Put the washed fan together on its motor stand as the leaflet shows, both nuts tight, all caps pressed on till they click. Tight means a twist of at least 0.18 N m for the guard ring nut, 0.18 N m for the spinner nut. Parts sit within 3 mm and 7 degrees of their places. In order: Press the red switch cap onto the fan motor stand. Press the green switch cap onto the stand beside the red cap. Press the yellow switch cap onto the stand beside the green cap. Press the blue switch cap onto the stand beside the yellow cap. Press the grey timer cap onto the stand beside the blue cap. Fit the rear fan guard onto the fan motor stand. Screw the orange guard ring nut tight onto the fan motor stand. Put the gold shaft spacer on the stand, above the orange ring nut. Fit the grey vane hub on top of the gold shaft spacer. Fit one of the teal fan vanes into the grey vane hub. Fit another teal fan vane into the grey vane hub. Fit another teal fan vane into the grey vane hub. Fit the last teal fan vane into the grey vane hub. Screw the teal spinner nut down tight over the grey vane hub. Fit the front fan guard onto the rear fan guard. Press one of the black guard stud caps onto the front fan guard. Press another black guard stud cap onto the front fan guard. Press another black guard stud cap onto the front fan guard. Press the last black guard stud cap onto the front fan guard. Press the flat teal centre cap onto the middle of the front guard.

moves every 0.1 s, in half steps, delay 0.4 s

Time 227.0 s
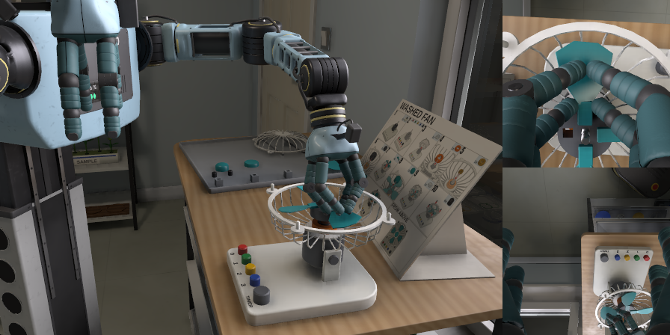C520 R456526371500600500474500597112t519434631i519566631m481566631r481434631e387491345 L537575415512591461404500472000t518508630i519492630m481485631r481513631e505516509

L497454508r500501500
L503446530500492500500r500499500
L508450561500482500500
L516464602500468500500
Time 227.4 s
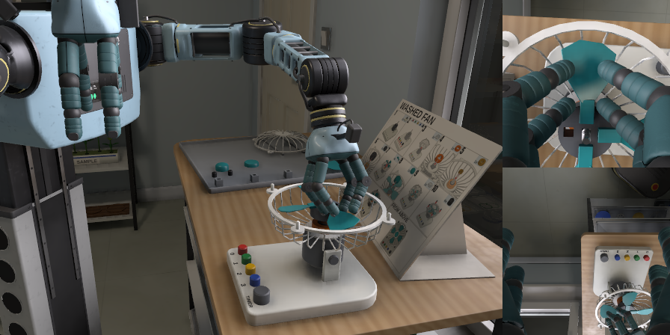C520 R456526371500600500474500597112t519434631i519566631m481566631r481434631e387491345 L537575415512591461404500472018t518517631i519483631m481483631r481518631e505516509

L521478637500458500500e494472616
L524490661502450502500e485476633
L525500673502446502500
L527504678502446502500
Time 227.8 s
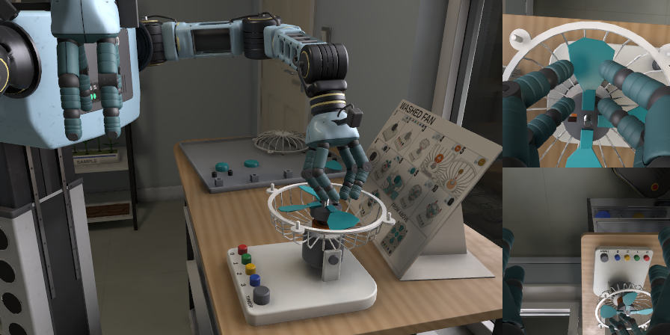C520 R456526371500600501474499597112t519434631i519566631m481566631r481434631e387491345 L537569418513591462405500469019t518517631i519482631m481482631r481518631e505512512

L526510679502444502500
L526516679502444502500
L526520679502444504500
L526524679504444504500e439516606
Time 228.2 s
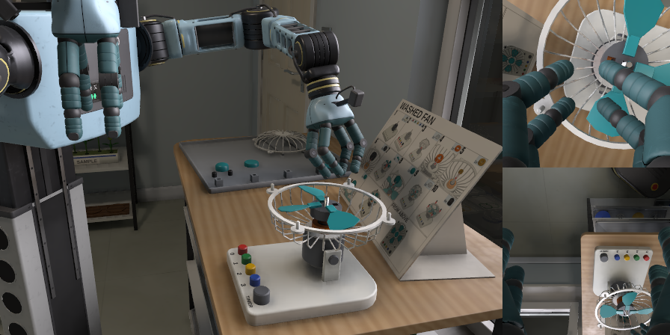C520 R456526371500600501474499597112t519434631i519566631m481566631r481434631e387491345 L541566440522591465415500448019t518517631i519482631m481482631r481518631e504509531

L524530681504444504500e436518596
L524536679504444502500e433516588
L523542677502444502500
L523548675502446502500
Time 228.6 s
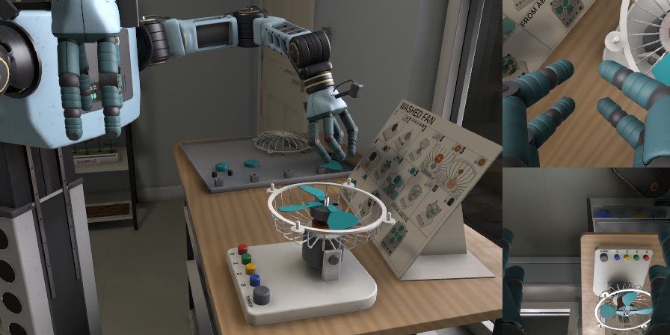C520 R456526371500600501474499597112t519434631i519566631m481566631r481434631e387491345 L546568466530591473433500426019t518517631i519482631m481482631r481518631e497510551

L523552675502446502500
L523558673502446502500
L521562671504446502500
L521566671504448502500
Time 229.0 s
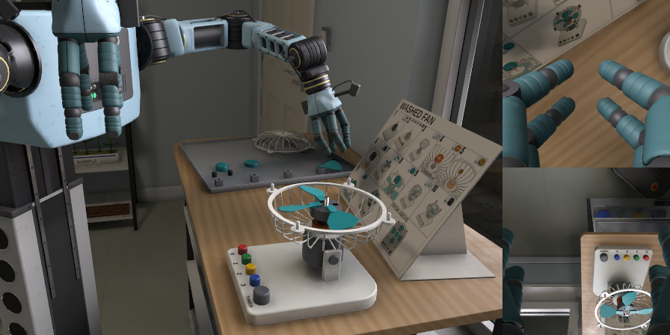C520 R456526371500600501474499597112t519434631i519566631m481566631r481434631e387491345 L550573493535592483457499410019t518517631i519482631m481482631r481518631e487513565

L519566669502448502500
L519568669502448500500
L520568667502448500500
L516566658502452500500
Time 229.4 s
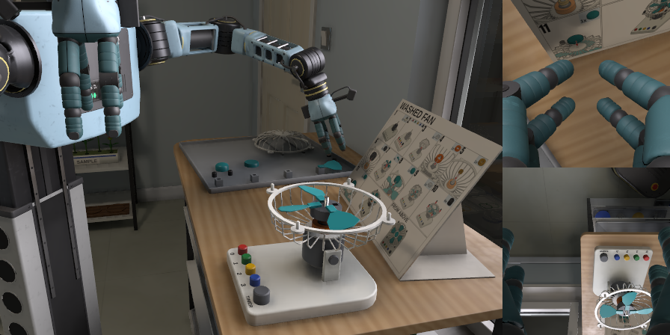C520 R456526371500600500474500597112t519434631i519566631m481566631r481434631e387491345 L554581519537593493484499401019t518517631i519482631m481482631r481518631e477517574

L516562642502456500500
L511554610502466500500
L507546575502476500500
L504532543
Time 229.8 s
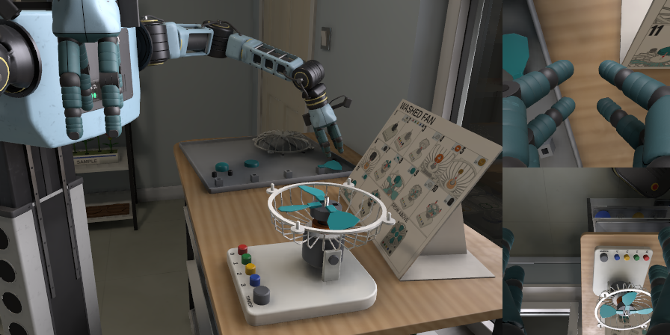C520 R456526371500600500474500597112t519434631i519566631m481566631r481434631e387491345 L557592545536593503511499401019t518517631i519482631m481482631r481518631e472519577

hold
hold
L498500502
hold
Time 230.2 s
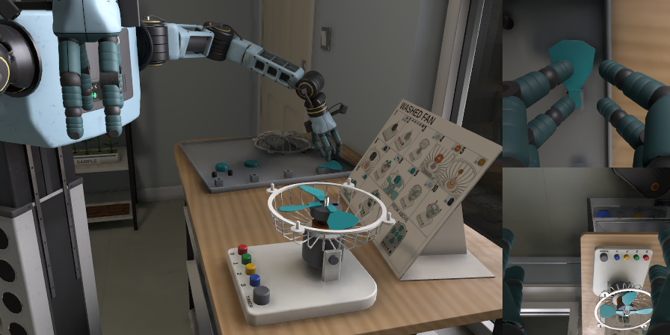C520 R456526371500600500474500597112t519434631i519566631m481566631r481434631e387491345 L560601564534593510530499405019t518517631i519482631m481482631r481518631e472520577

hold
hold
hold
L496498496
hold
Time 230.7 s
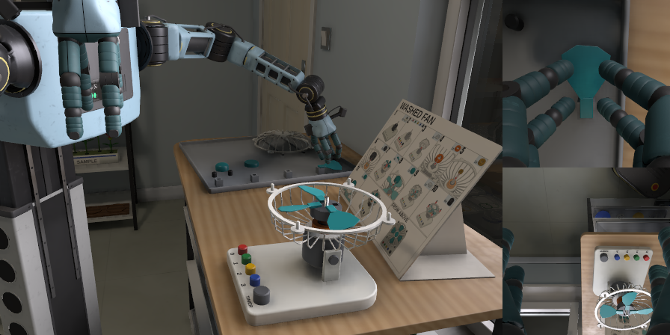C520 R456526371500600500474500597112t519434631i519566631m481566631r481434631e387491345 L560603566534593512533500405019t518517631i519482631m481482631r481518631e473521577

hold
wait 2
L498518500500498498500
L498534502
L496534502
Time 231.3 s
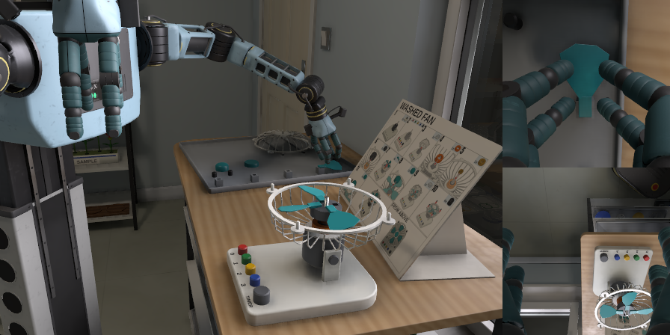C520 R456526371500600500474500597112t519434631i519566631m481566631r481434631e387491345 L560603566534593512532500405019t518517631i519482631m481482631r481518631e473521577

L498522500
hold
hold
hold
hold
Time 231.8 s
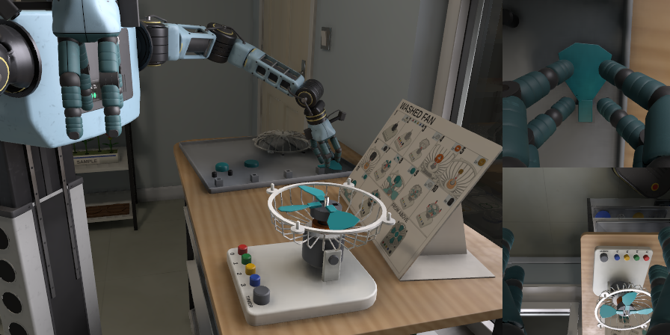C520 R456526371500600500474500597112t519434631i519566631m481566631r481434631e387491345 L560607566534593512533500406019t518517631i519482631m481482631r481518631e474522576

Lt500495500i500505500m500506500r500496500
L496498500502500500500
Lt500495500m500506500r500496500
Lt500495500i500505500m500501499r500496500
L498498500t500495500i500505500m500500499r500501500
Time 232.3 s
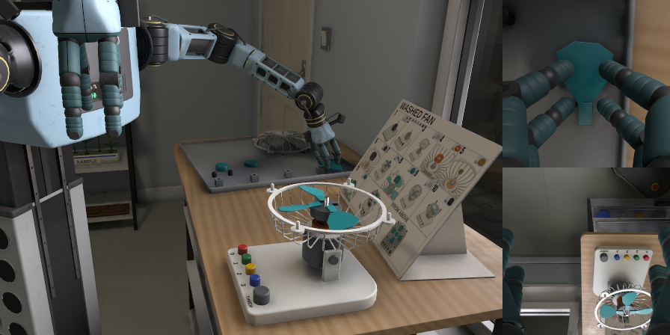C520 R456526371500600500474500597112t519434631i519566631m481566631r481434631e387491345 L560608566534593512533500406019t518517631i519482631m481482631r481518631e475522576

Lt500495500i500505500r500501500
Lt500495500i500505500r500501500
Lt500496500i500505500
Lt500499500i500501500m500502500r500498500
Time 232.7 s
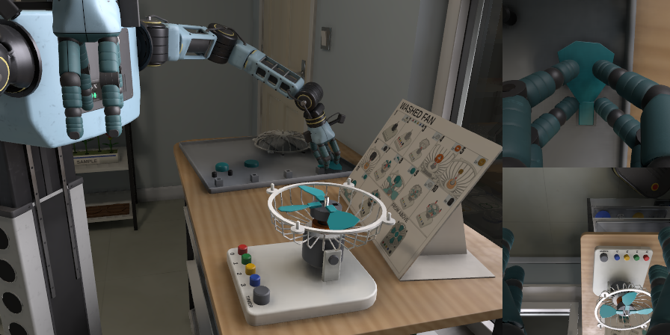C520 R456526371500600500474500597112t519434631i519566631m481566631r481434631e387491345 L560608566534593513533501406008t518512631i519487631m481485632r481515631e474522576

Lt500495497i500508496m500509497r500491497
Lt500497498i500504497m500506498r500494498
Lt500495498i500507497m500508497r500492497
Lt500498499i500503498m500504498r500496498
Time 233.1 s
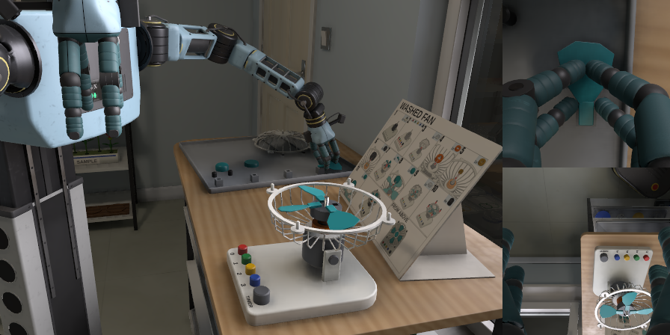C520 R456526371500600500474500597112t519434631i519566631m481566631r481434631e387491345 L560608566534593513533501406000t518506632i519492631m481485631r481516631e475522576

hold
hold
Lr500496499
Lm500504499
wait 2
Lt500499499i500503499
L498496500
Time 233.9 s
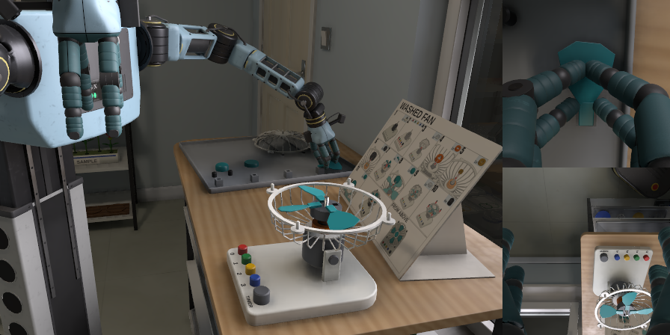C520 R456526371500600500474500597112t519434631i519566631m481566631r481434631e387491345 L560608566534593513533501406000t518506631i519493630m481487630r481514630e475522576

L498492500
L498486500
L498478500t500498500i500504499
L498472500
L498468500
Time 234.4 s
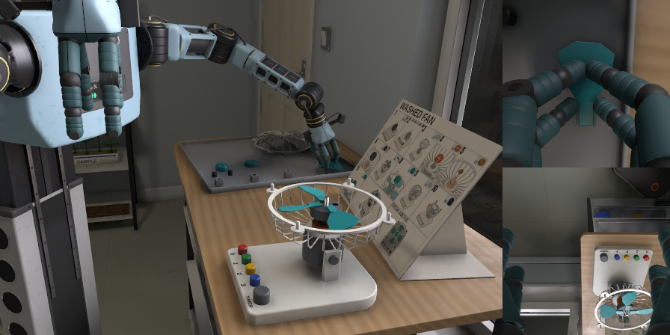C520 R456526371500600500474500597112t519434631i519566631m481566631r481434631e387491345 L560608566534593513533501406000t518506630i519493630m481487631r481514631e475522576

L499462492t500497499
L496454481
L493444453
L490434419t500498499
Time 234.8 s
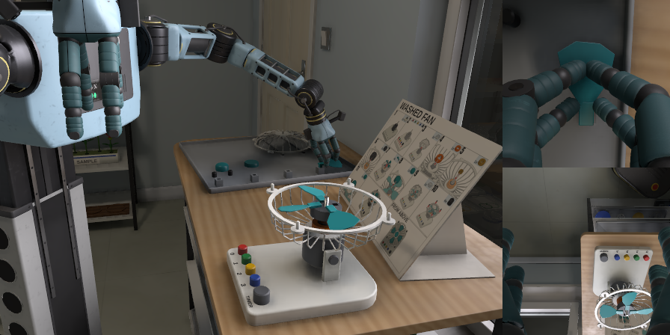C520 R456526371500600500474500597112t519434631i519566631m481566631r481434631e387491345 L560605566534593513533501406000t518506631i519493630m481487631r481514631e474521576

L485428384500502500500
Re502500500 L484424360e526482484
L481422345e539478476
L482420339500502500500e550474465
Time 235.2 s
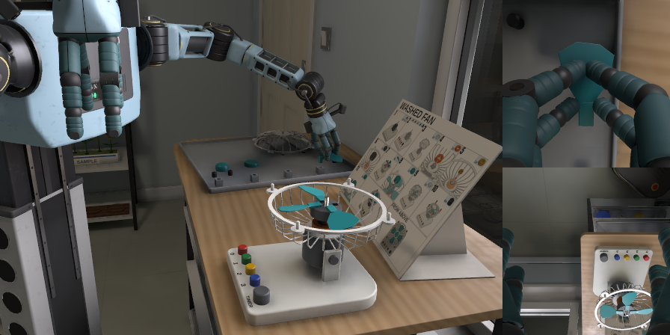C520 R456526371500600500474500597112t519434631i519566631m481566631r481434631e387491345 L560599564535593513533501406000t518506631i519493631m481487631r481514631e472520577

L480422337500502500500e559472456
L478424335e566470446
L478430333500502500500e571466435
L479434331500504500500
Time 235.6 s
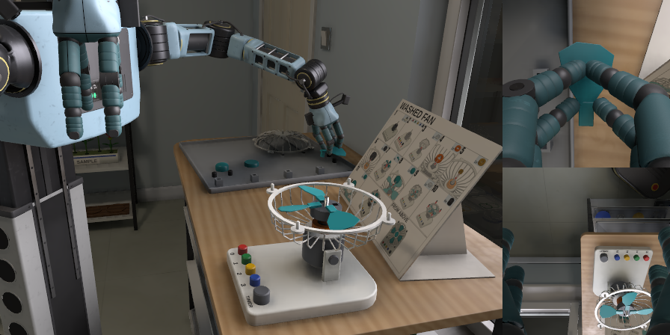C520 R456526371500600500474500597112t519434631i519566631m481566631r481434631e387491345 L558588545535593513533501405000t518506631i519493631m481487631r481514631e474518576

L479440329i500503499
L477446329
L477450327500502500500
L477458325500502500500e565468372
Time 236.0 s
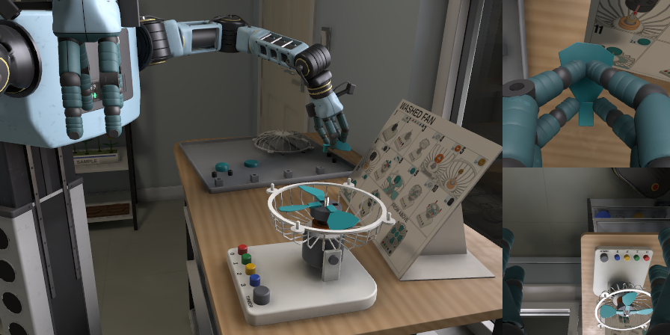C520 R456526371500600500474500597112t519434631i519566631m481566631r481434631e387491345 L555577521535593513532501405000t518506631i519493631m481487631r481514631e483514569

L477464323500504500500i500503498
L477470323
L475476323500504498500
L475482323
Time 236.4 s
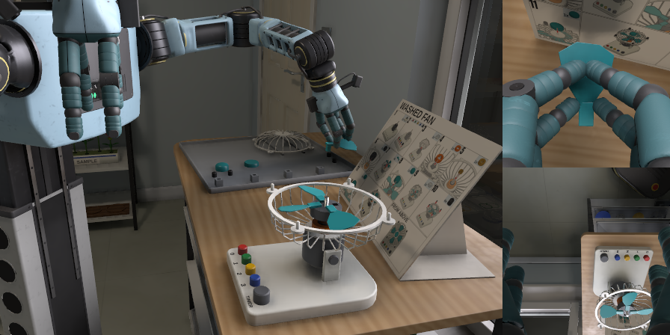C520 R456526371500600500474500597112t519434631i519566631m481566631r481434631e387491345 L552568495535593513531501405000t518506631i519493631m481487631r481514631e495509554

L475488323
L477494325498502498500i500504499
L478504341498504498500
L481516367
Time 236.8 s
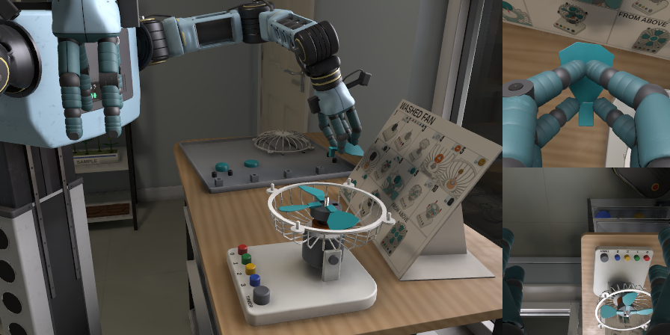C520 R456526371500600500474500597112t519434631i519566631m481566631r481434631e387491345 L549564468535593513529502404000t518506631i519493630m481487631r481514631e503505532

L485532406
L491546447
L496546478
L500532496
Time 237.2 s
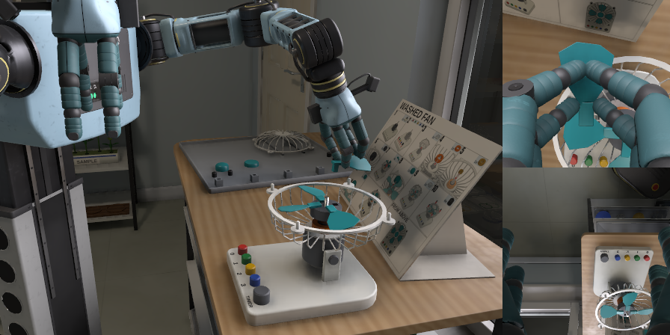C520 R456526371500600500474500597112t519434631i519566631m481566631r481434631e387491345 L546562441536593513529502404000t518506631i519493630m481487631r481514631e504506507

hold
hold
Li500503499
hold
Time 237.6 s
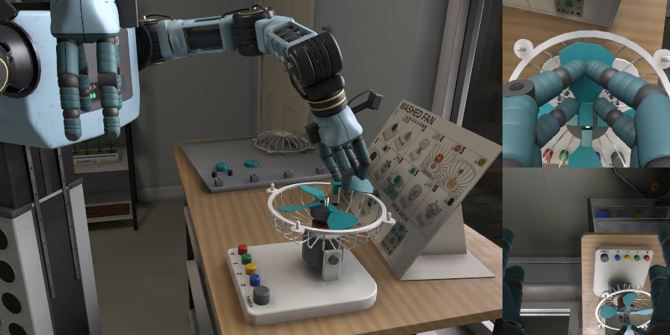C520 R456526371500600500474500597112t519434631i519566631m481566631r481434631e387491345 L544568429536592513528502404000t518506631i519493631m481487631r481514631e501510495

hold
hold
Li500503498
L499500506
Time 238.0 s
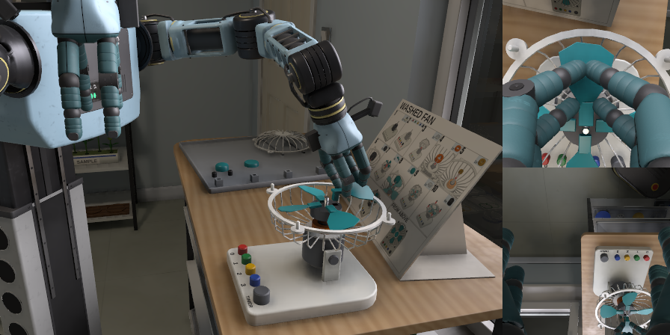C520 R456526371500600500474500597112t519434631i519566631m481566631r481434631e387491345 L544570428537592512527502404000t518506631i519493631m481487631r481514631e501511495

hold
L499500506i500504499
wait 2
L500500502498506500500
L500500500496512498500
L500502500494516495500
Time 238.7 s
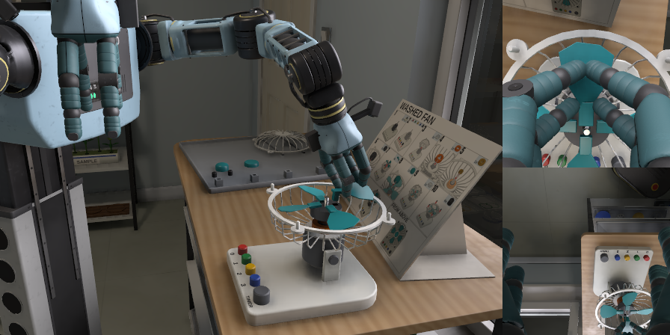C520 R456526371500600500474500597112t519434631i519566631m481566631r481434631e387491345 L544570429537592512527501404000t518506631i519493631m481487631r481514631e501511495

L500502500494518495500i500503499
L500504500
L500504500496508498500i500503498
L498508502
L498512502
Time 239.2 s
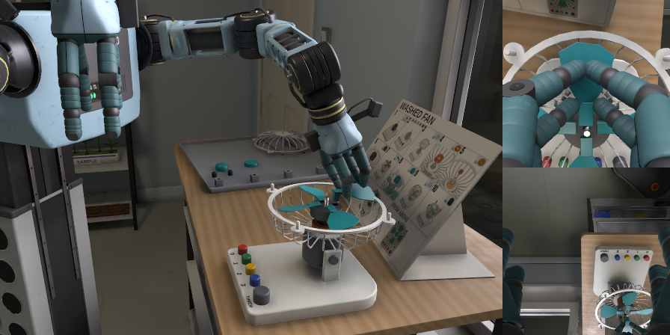C520 R456526371500600500474499597112t519434631i519566631m481566631r481434631e387491345 L545570429538592509523500403000t518506631i519493631m481487631r481514631e502511497

hold
hold
hold
Li500503499
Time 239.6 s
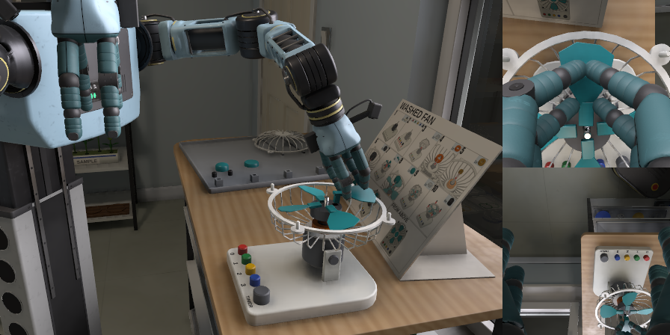C520 R456526371500600500474500597112t519434631i519566631m481566631r481434631e387491345 L545571428540592505517498402000t518506631i519493630m481487631r481514631e502511499

hold
Li500504499
hold
L498502502
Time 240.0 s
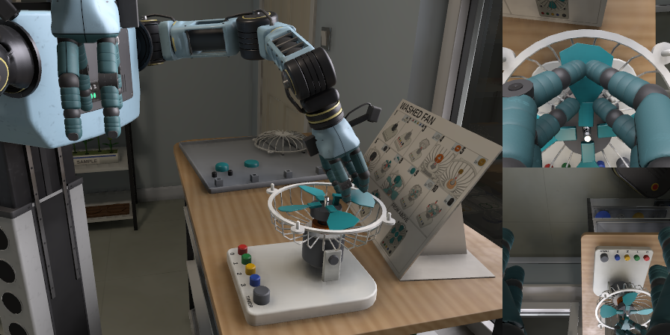C520 R456526371500600500474500597112t519434631i519566631m481566631r481434631e387491345 L545572428540592505517497402000t518506631i519493630m481487631r481514631e503512499

L496506502
L496508504500496500500
L495510506500490500500
L495512508500486500500
L495512510500484500500i500503499
L497508508
hold
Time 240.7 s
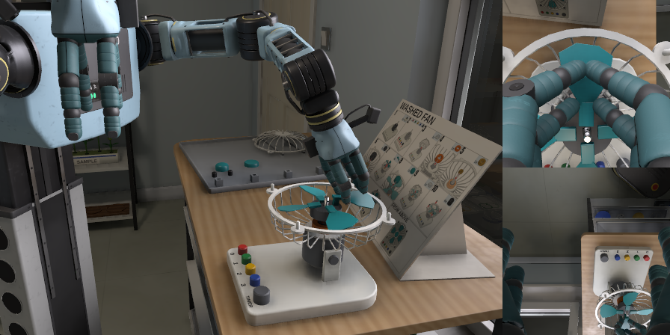C520 R456526371500600500474500597112t519434631i519566631m481566631r481434631e387491345 L545573428540592505518497402000t518506631i519493631m481487631r481514631e503512499

hold
hold
hold
hold
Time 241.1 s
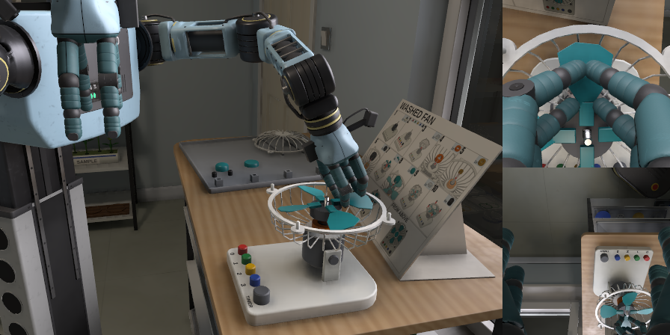C520 R456526371500600500474500597112t519434631i519566631m481566631r481434631e387491345 L544575429539592508525498403000t518506631i519493631m481487631r481514631e502513498

Lt500501499i500500499m500502499r500498499
Lt500507500i500494500m500498500r500501500
Lt500511500i500490500m500496500r500503500
Lt500510501m500496501r500503501
Lr500503500
Lm500498500
